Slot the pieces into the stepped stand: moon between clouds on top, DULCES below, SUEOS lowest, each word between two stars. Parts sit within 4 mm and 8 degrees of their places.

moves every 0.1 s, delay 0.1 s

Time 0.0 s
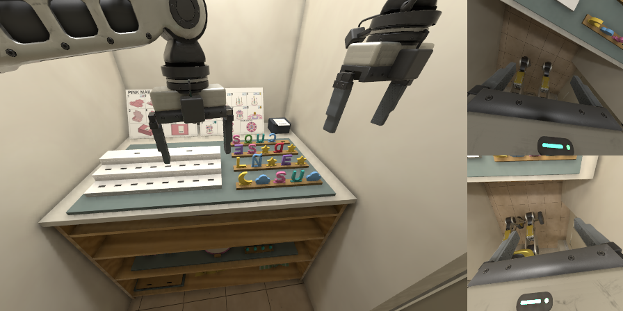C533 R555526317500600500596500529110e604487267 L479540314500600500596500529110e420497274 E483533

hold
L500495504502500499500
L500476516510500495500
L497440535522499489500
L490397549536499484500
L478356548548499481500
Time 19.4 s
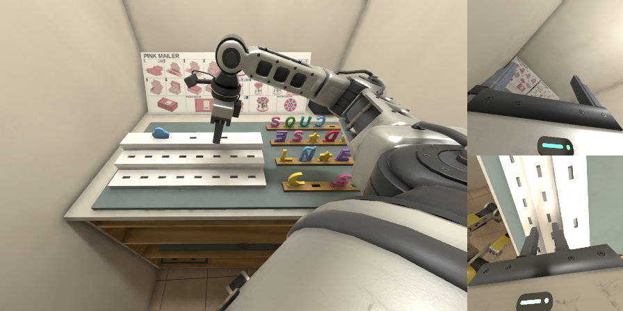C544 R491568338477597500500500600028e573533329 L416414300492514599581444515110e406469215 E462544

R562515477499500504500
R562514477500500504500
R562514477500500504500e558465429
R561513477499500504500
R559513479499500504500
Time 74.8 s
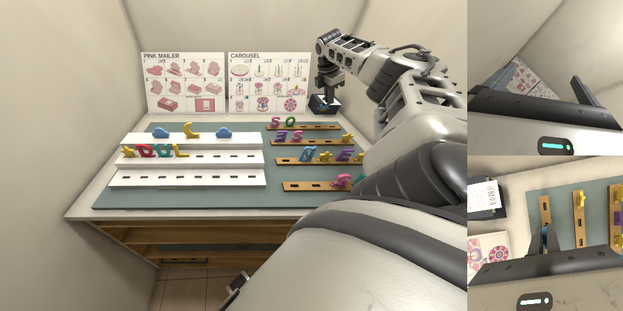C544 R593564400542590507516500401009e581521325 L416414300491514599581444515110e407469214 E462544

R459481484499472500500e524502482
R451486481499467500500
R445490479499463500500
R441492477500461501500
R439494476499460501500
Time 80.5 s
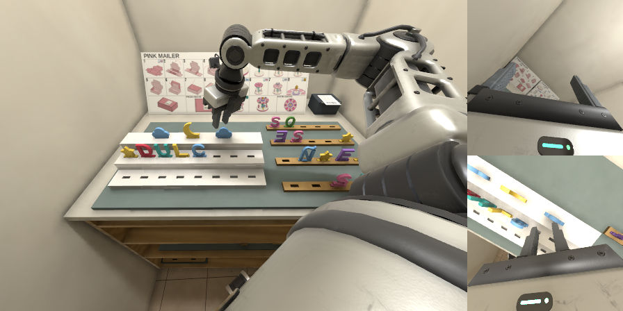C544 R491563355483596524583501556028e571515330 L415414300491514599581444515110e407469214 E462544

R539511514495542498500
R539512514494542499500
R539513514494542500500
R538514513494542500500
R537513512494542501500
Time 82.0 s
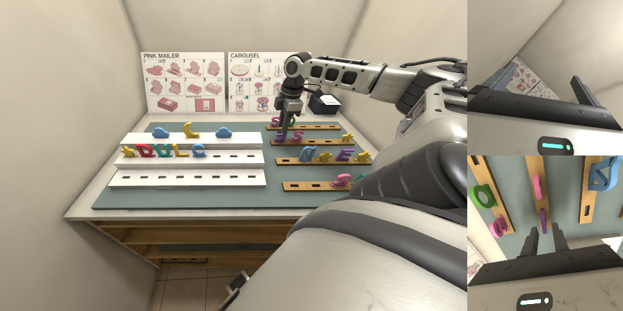C544 R545582374500600500502500400028e590525318 L416413300491514599581444515110e407469214 E462544

hold
hold
hold
R500514500
R500526500
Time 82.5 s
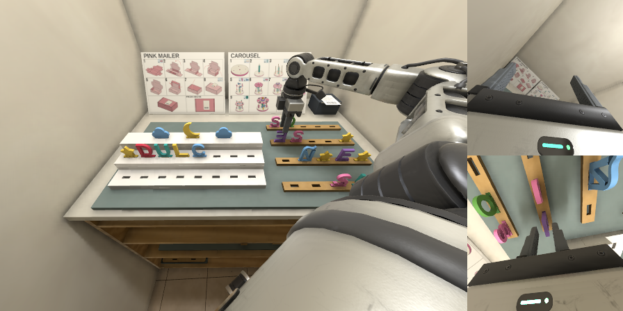C544 R546582375500600500500500400028e590525318 L416413300491514599581444515110e407469214 E462544

R500526500
R500517500501500501472
R500508499
R500502500500500500500
R500501500
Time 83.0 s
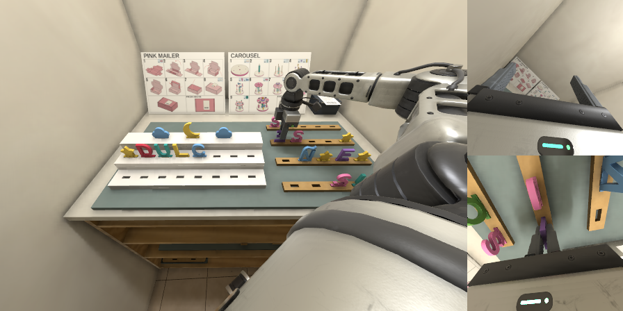C544 R546592374500600500500500400008e589526318 L416413300491514599581444515110e407469214 E462544

R500498500
R500486500
R500470500
R500453500
R497444499500496500500
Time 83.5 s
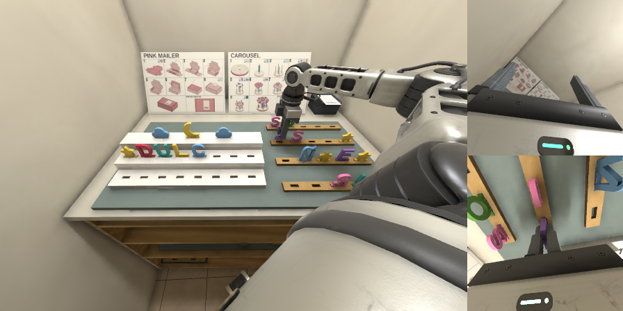C544 R546584374500600500500500400009e590525317 L416413300491514599581444515110e407469214 E462544

R487449494500483500500
R477461489500468500500
R472474486499460499500e490490507
R471483485499459500500e489488508
R470488485500459500500
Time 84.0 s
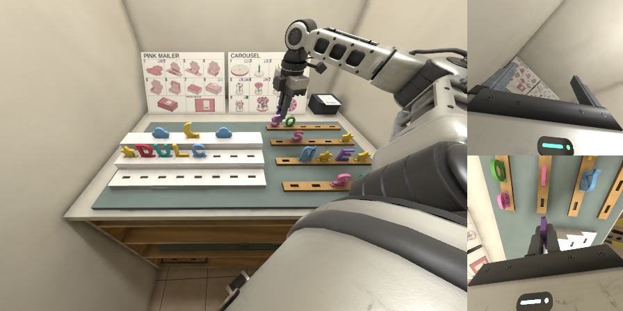C544 R536562370500600500546500411009e586520321 L416414300491514599581444515110e407469214 E462544

R470492485500458500500
R470494486500458500500
R471495486500459500500
R470495485500459500500
R470497485499458500500
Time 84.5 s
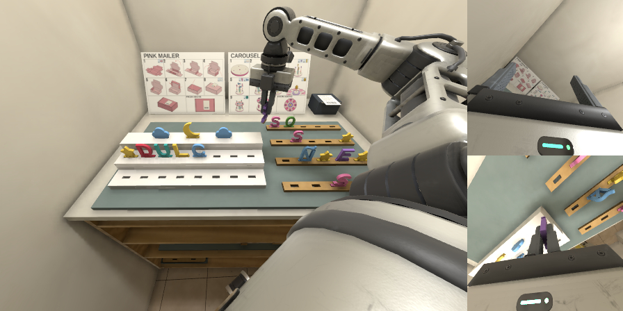C544 R520558362500600501595500468009e579517325 L416414300491514599581444515110e407469214 E462544

R470498486499458500500
R471498486500458501500e483491508
R471499485500458501500
R471500485500459500500
R470502486500459500500
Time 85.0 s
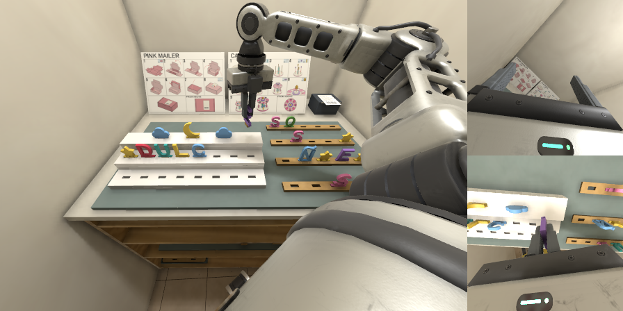C544 R504557354500600500590500544009e570513330 L416413300491514599581444515110e407469214 E462544

R470504486500458500500
R471507486500458500500
R471511486500459500500e478498507
R471519486500460501500
R473526486500462500500
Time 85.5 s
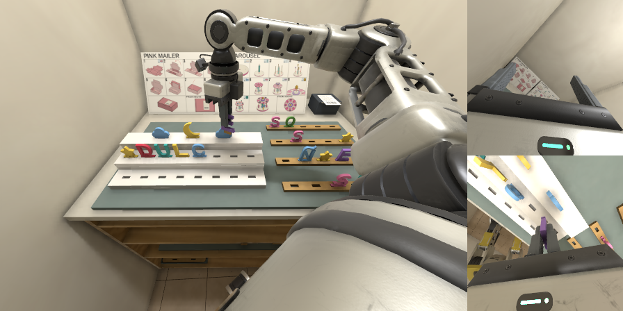C544 R488561347500600500534500594009e558513334 L416413300491514599581444515110e407469214 E462544

R481530490500473500500
R490528495500485500500
R497519499
R499510500
R500504500500500500500
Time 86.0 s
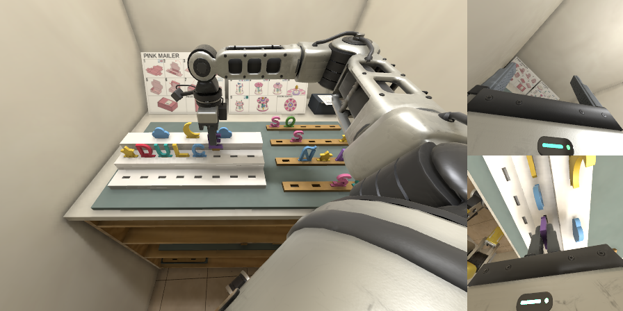C544 R481574343500600500500500600009e553518336 L416413300491514599581444515110e407469214 E462544

R500502500
hold
hold
R500500500
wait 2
R501509500
R501518500
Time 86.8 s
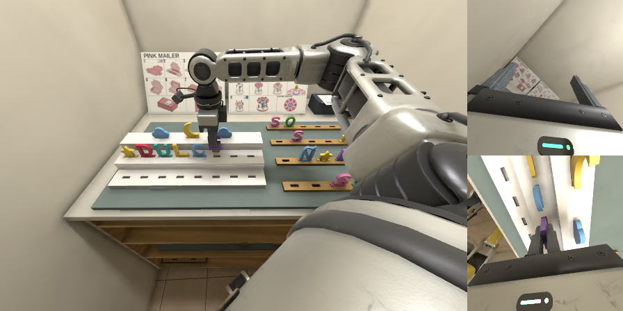C544 R481575343500600500500500600009e553518336 L416413300491514599581444515110e407469214 E462544

R501519500
R500514500e501501500
R500508500
R500504500
R500502500
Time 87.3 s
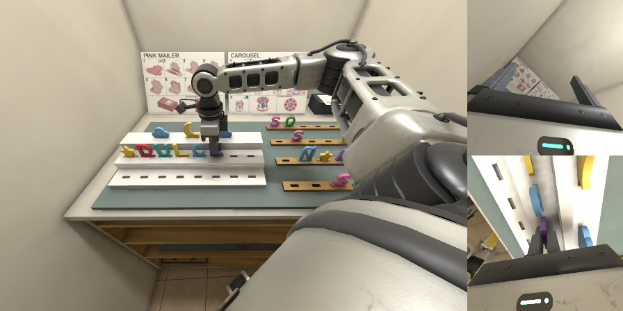C544 R481582343500600500500500600009e553520336 L416413300491514599581444515110e407469214 E462544

hold
hold
R500501500500500500519
hold
hold
hold
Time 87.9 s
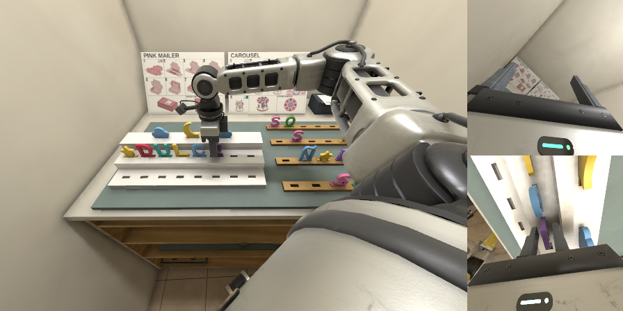C544 R481583343500600500500500600028e553520336 L416413300491514599581444515110e407469214 E462544

R500492500
R501479500
R508466503
R520457508
R534461514
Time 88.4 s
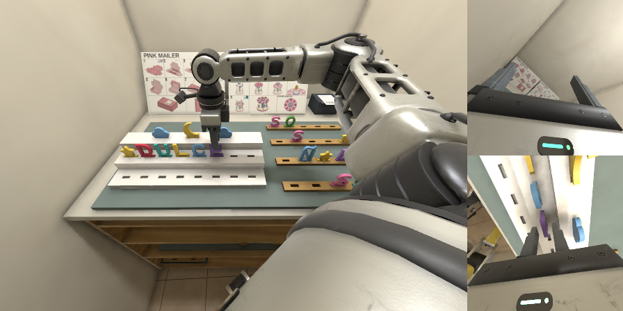C544 R485570345500600500500500600028e557516335 L416413300491514599581444515110e407469214 E462544

R546475518
R554492521
R556503523e543507481
R556511523
R556515522
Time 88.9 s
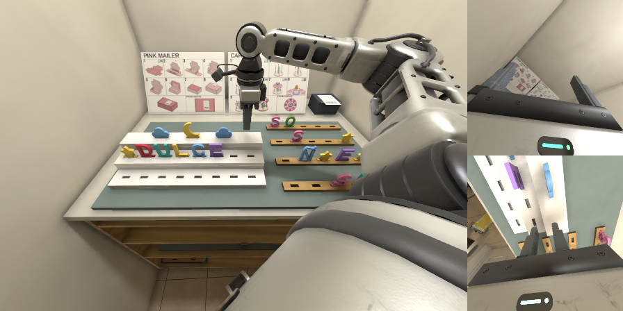C544 R513565356500600500500500600028e578519326 L416413300492514599581444515110e407469214 E462544

R555518521
R554519522
R554519522
R554519522
R553519521
